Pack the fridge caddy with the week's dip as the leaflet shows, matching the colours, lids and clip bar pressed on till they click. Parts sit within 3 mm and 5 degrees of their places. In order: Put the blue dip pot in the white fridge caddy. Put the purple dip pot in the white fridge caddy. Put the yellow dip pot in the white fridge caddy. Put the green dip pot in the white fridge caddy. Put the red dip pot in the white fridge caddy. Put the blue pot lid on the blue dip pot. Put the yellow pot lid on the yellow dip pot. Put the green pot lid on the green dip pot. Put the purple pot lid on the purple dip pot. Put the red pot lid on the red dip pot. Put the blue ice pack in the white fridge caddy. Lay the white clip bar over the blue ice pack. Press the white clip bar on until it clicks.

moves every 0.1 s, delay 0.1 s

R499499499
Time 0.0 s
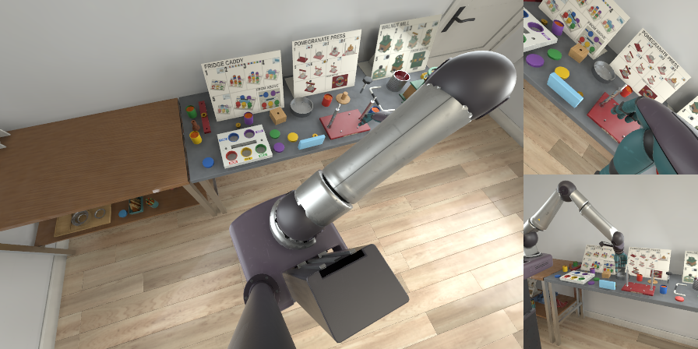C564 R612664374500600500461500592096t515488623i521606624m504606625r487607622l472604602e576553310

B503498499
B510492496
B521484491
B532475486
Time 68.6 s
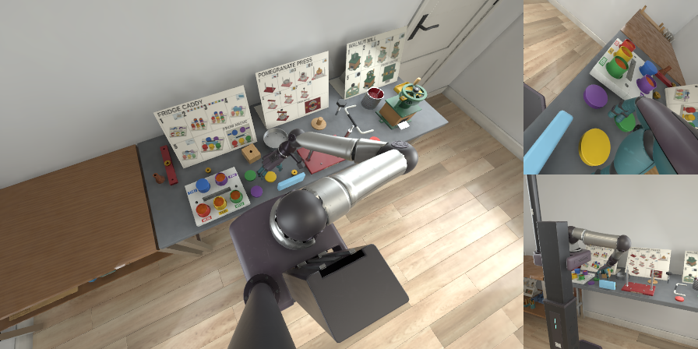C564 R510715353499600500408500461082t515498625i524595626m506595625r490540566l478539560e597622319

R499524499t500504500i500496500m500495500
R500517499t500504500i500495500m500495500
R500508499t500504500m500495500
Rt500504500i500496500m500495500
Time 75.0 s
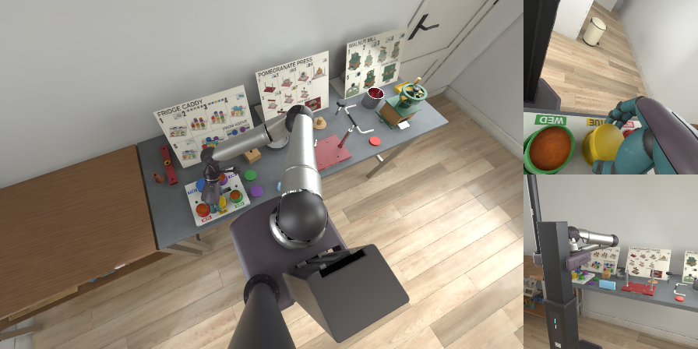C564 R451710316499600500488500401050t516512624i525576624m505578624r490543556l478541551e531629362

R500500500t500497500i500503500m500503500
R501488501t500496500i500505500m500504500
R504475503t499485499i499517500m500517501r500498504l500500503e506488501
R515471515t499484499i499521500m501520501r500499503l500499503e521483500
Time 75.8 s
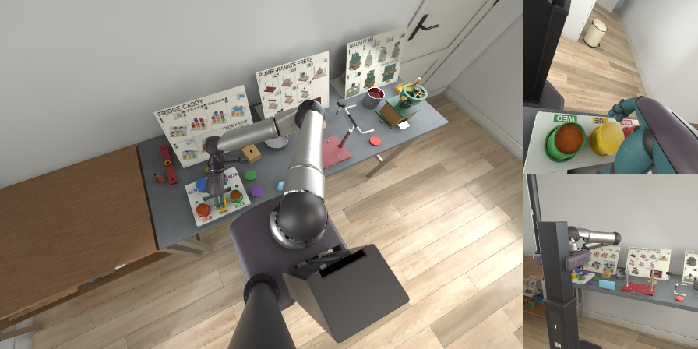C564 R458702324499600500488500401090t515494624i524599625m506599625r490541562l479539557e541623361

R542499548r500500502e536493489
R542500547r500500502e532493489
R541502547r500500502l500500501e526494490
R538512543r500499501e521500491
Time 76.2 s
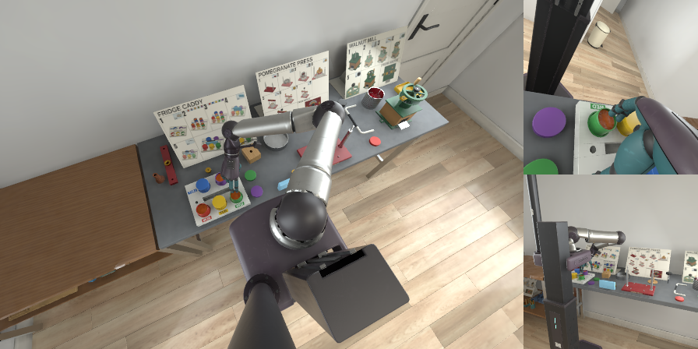C565 R472701340499600500488500401088t515495624i524599625m506598625r490541565l479539559e554621357

R532523537e511508494
R521530524e505514496
R511529512e498515499
R504519503
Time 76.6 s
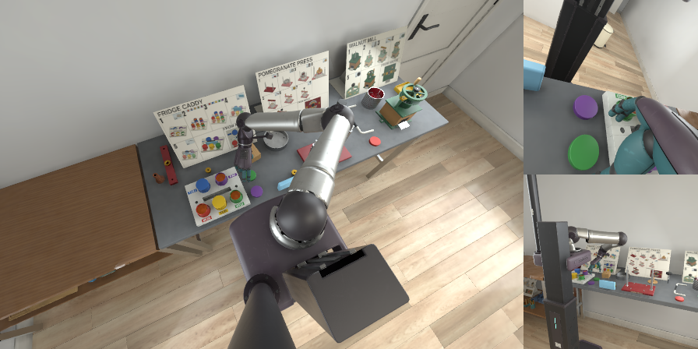C565 R484707354499600500488500401088t515495624i524599625m506598625r490540566l478539560e560623354

hold
R500502499
hold
hold
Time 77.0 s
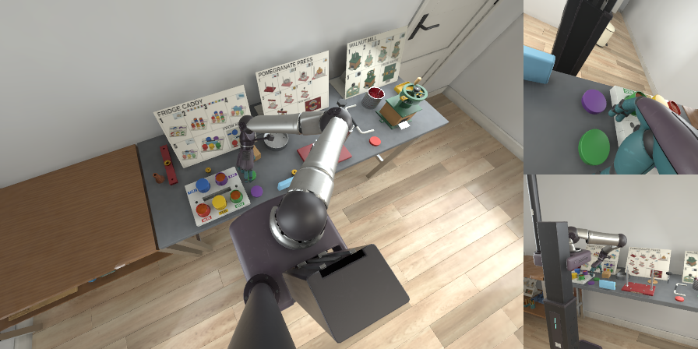C565 R485712355500600500488500401088t515495624i524599625m506598625r490540566l478539560e559625354

hold
hold
R499499498
hold
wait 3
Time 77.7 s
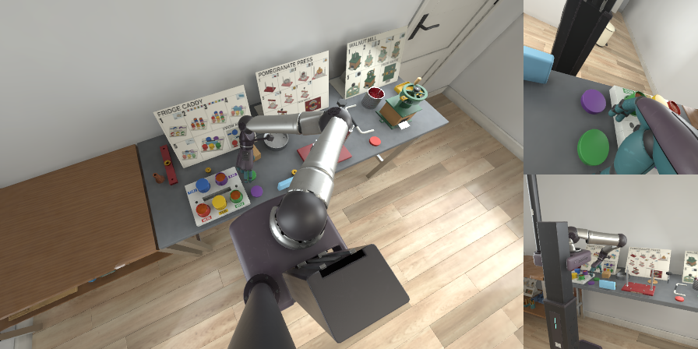C565 R485712355500600500488500401088t515495624i524599625m506598625r490540566l478539560e559625354

R500510499t500508500i500494500m500494500
R500521498500501499500
R500528498t500507500i500494500m500495500
R500526499t500507500i500494500m500495500e494517499
R501518499500500500500t500507500i500494500m500495500
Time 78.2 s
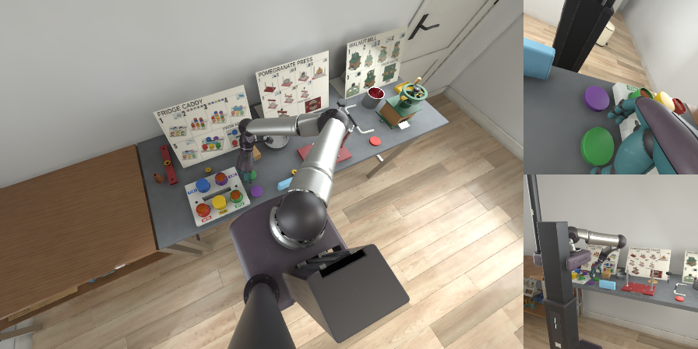C565 R484716354500600500488500401075t515503624i524593625m506593625r490540566l478539560e557627354

Rt500507500i500494500m500495500
Rt500506500i500494500m500495500
Rt500505500i500494500m500495500
Rt500504500i500495500m500495500
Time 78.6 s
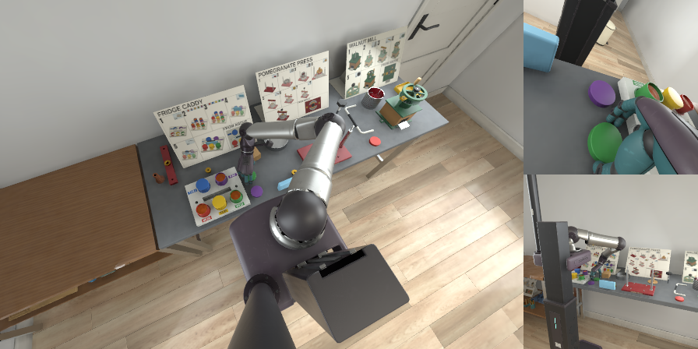C565 R485722354501600500488500401059t515511624i524584625m506586625r490540566l478539560e557631354

Rt500499500i500500501m501495500
Ri500501500m501495500
Rt500506500i500497500m500499500
Rt501516499i499492499m499496499r500500498l501500498
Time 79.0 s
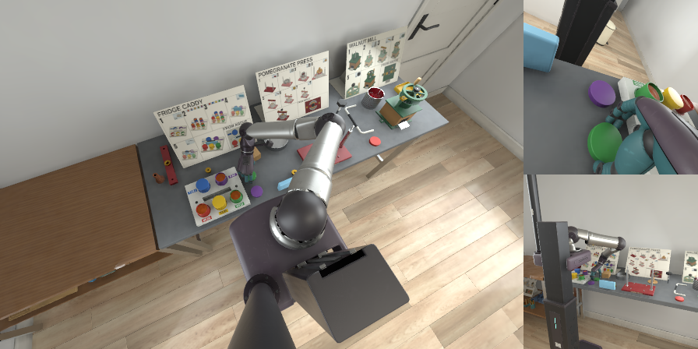C565 R485722354501600500488500401056t515511624i524583626m507581625r490540566l478539560e557631354

Rt501525497i499489499m499492498r500500497
Ri499488499m500490498r500500497l501500497
Rt501524496i499487499m500488498r500500497
Rr500500497l501500498
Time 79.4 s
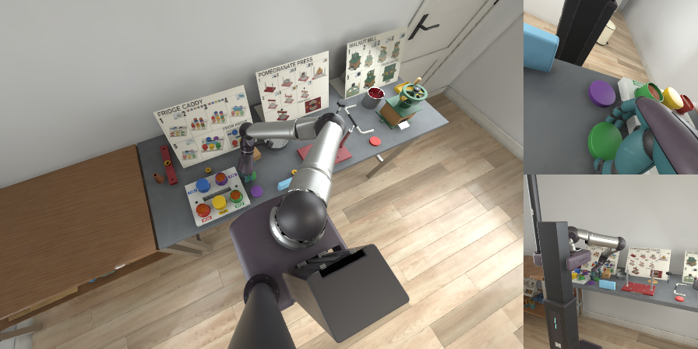C565 R485722354501600500488500401052t515514624i524582625m506582625r490540563l479539557e557631354

R500498499r500500497l500500498
R500490499r500500497l500500498
R499478498
R498464495r500501498l500501498
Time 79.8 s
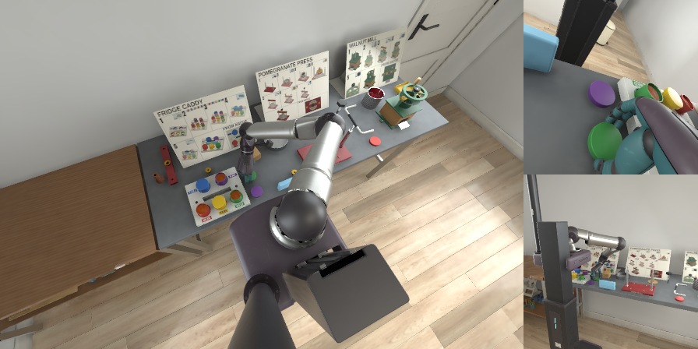C565 R485721354501600500488500401052t515514625i524581626m506581625r490540560l479539554e557630354

R495454489500500501500e509477500
R491453479e507478500
R485459468r499501498l500501498e502483501
R480471458e496489503
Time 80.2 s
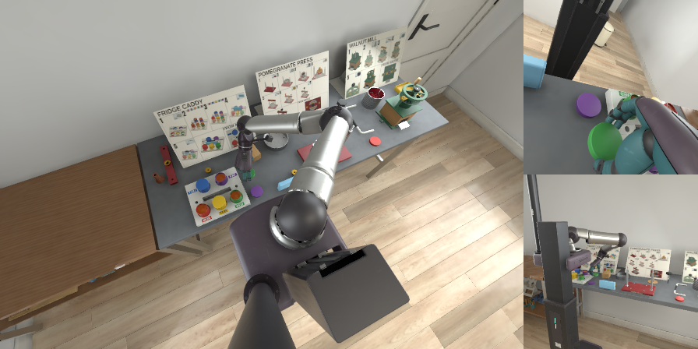C565 R483707351500600500488500401052t515514625i524581626m506581625r491541558l479540553e560623354

R476484452
R475494449r500502499
R476499450
R481502459e483507506
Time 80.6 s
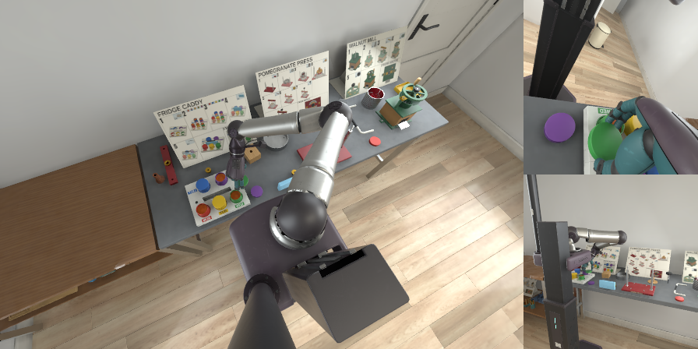C564 R475700336500600500488500401052t515514625i524581626m506581625r490542556l478541551e557620356

R486504469
R492504483
R497502492
hold
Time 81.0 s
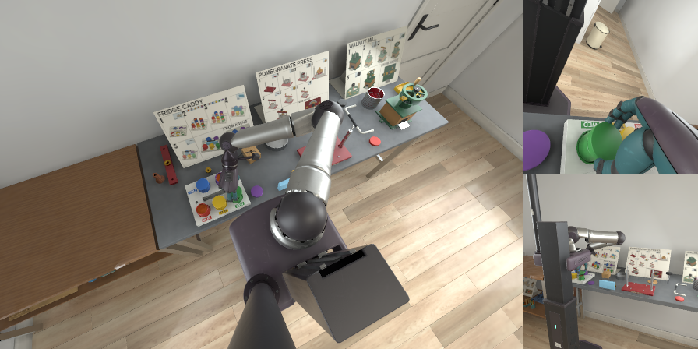C564 R469701325500600500488500401052t515514625i524581626m506581625r490543556l478541551e552621358

hold
hold
R500505498500499501500t503535491i498481497m500483496r500500501
R500510498t504544485i498476495m500479494
R500513498t504545485m500478494
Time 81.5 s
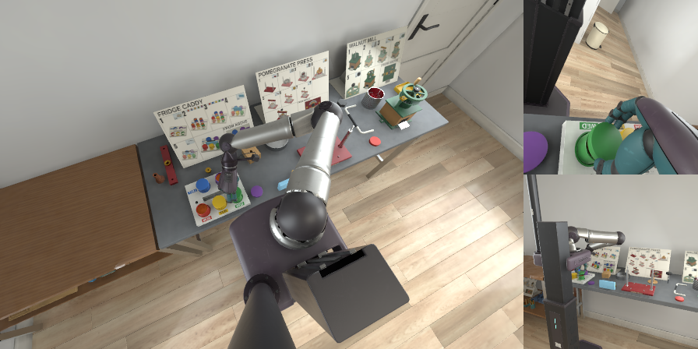C564 R469702324500600500488500401052t515514625i524581626m506581625r490543556l478541551e552622358

R501512498t505545484i497475494m500477493
R501511499r500500499
R501511499
R500510500
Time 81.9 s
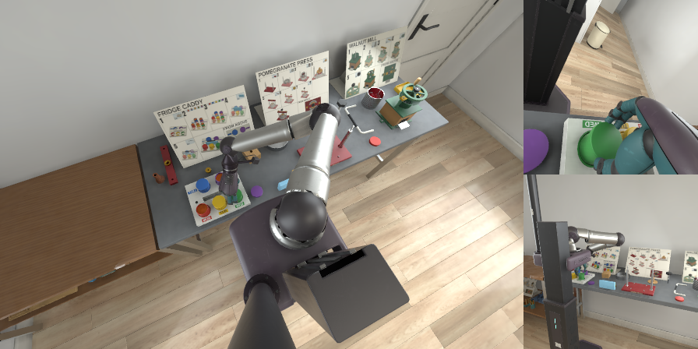C564 R469706324499600500489500401051t515515625i525581625m505581625r490543556l478541551e551624358

R500510499
R500509499e499508499
R501510499
R501511499
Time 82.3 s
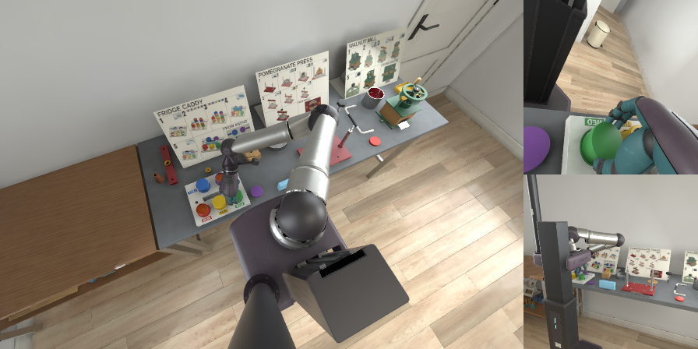C564 R469709324499600500489500401051t516514624i524580625m505580625r490543556l478541551e550626358

R501512499
hold
hold
hold
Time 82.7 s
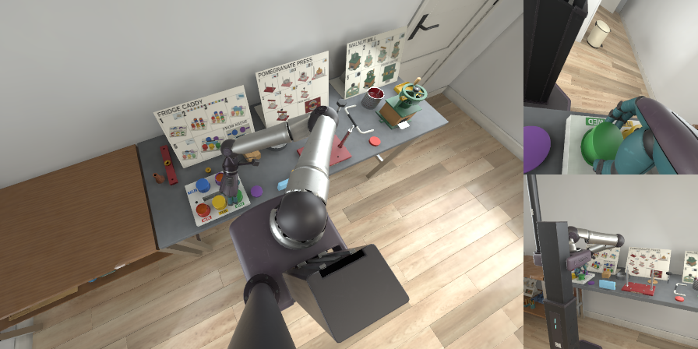C564 R469710324499600500489500401051t516513624i524579625m505579624r490543556l478541551e550627358

Rt502537490i498483497m500484496
R500506500t501513499i499494500m500494500
R500504500t500499500i500501500m500501500
R501499500t500497500i500503500m500503500
R505487501500498500500t500496500i500505500m500505500
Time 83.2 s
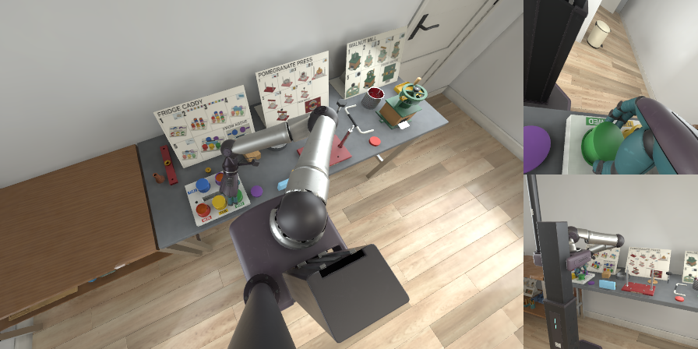C564 R469710324499600500489500401053t515511624i524580625m505580624r490543556l478541551e550627358

R510474503500495500500t500484499i499517500m501517501r500498504l500500503e509486499
R522473508500488500500t500483499i499519500m501520501r500499504l500499503
R534482512500483500500t500489500i499511500m501513501r500498507l501498506
R540492516500479499500t500497500i500502500m501502500l500499504
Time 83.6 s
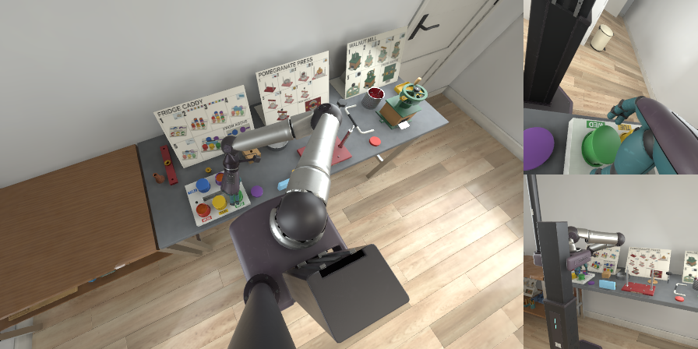C564 R472704325499600500494500400084t515497624i524597625m506596625r490541559l478541553e553623357

R541500516500477499500r500500503l500500503e513489496
R538508515500477499500t500501500r500500502l500500502e509494497
R535517513500478500500r500500502l501499502e506501497
R526524509500481500500l501500501e499505500
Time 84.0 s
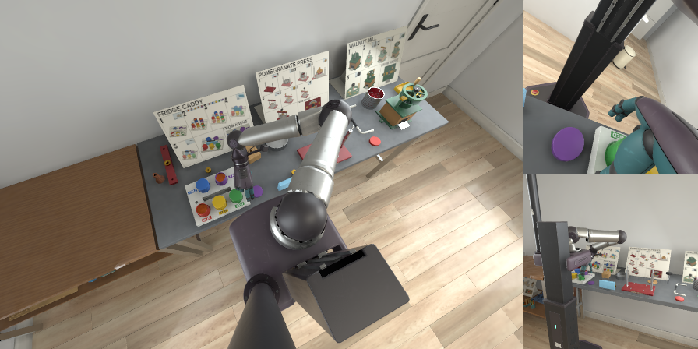C564 R485703330499600500520500402089t515495624i524599625m507598625r490541564l478540558e558619356

R517526506500485500500r500500501l500500501e493508502
R508520502l500500501e494508502
R503510500501496499500e497506501
Re497502501
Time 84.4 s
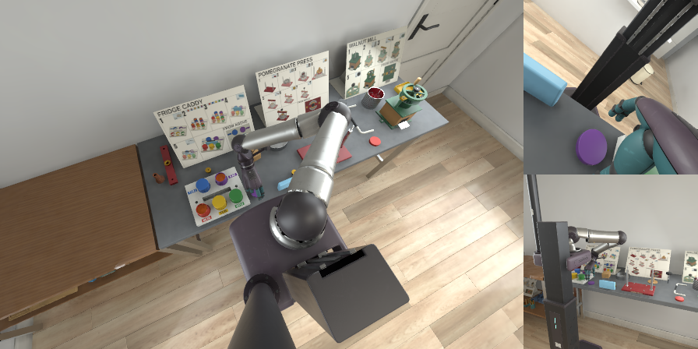C565 R492711333499600499538500408089t515495624i524599625m507598625r490540565l479539559e557621356

hold
R500499499500500500500
hold
hold
R500510499t500506500i500495500m500495500
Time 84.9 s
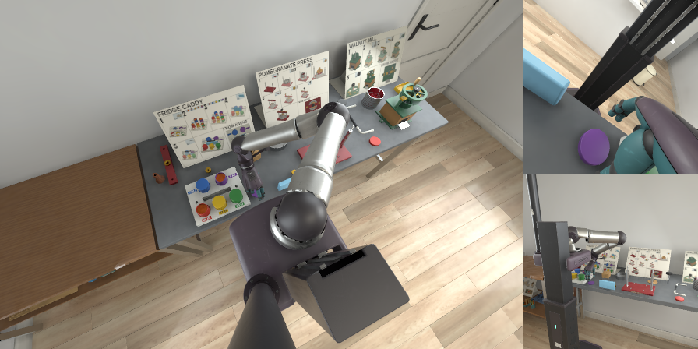C564 R493712333500600500540500408089t515495624i524599625m507598625r490540566l479539560e557621356

R500520498500501500500
R500527498t500506500i500495500m500495500
R500526498t500506500i500495500m500495500e495518499
R500517499t500506500i500495500m500495500
